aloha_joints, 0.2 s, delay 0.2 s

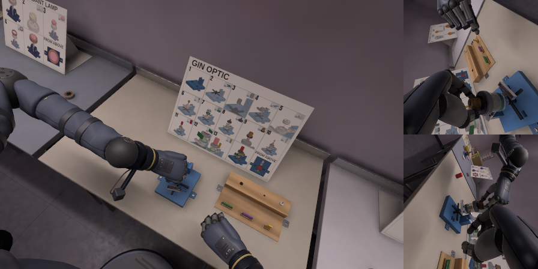R joints 97 68 -135 139 -13 -16 46, 376 -118 1020, 53 22 -82, 2 96 26, 7, tips 15 31 124, 16 62 125, 6 43 73, -10 41 65, -21 39 59. L joints 80 48 -100 132 34 -49 15, 451 65 1037, 50 9 -86, -20 98 -2, 7, tips 17 -30 124, 16 -60 126, 7 -45 63, -10 -43 56, -22 -41 51. Torso joints 804. Camera 216 -89 1647, 53 22 -82, 53 -84 12
[1.399, 0.838, -1.744, 2.297, 0.598, -0.859, 0.253, 0.08, 0.017, -0.030, 0.124, 0.016, -0.060, 0.126, 0.007, -0.045, 0.063, -0.010, -0.043, 0.056, -0.022, -0.041, 0.051, 1.687, 1.186, -2.358, 2.430, -0.233, -0.275, 0.798, 0.07, 0.015, 0.031, 0.124, 0.016, 0.062, 0.125, 0.006, 0.043, 0.073, -0.010, 0.041, 0.065, -0.021, 0.039, 0.059, 0.804]

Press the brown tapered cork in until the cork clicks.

[1.500, 0.874, -1.837, 2.240, 0.820, -0.633, -0.051, 0.00, 0.019, -0.048, 0.118, 0.019, -0.044, 0.120, 0.007, -0.045, 0.063, -0.011, -0.042, 0.056, -0.021, -0.041, 0.051, 1.253, 0.756, -2.146, 2.469, -0.354, -0.977, 0.649, 0.10, 0.015, 0.029, 0.124, 0.015, 0.064, 0.125, 0.006, 0.043, 0.075, -0.010, 0.040, 0.066, -0.021, 0.039, 0.060, 0.804]
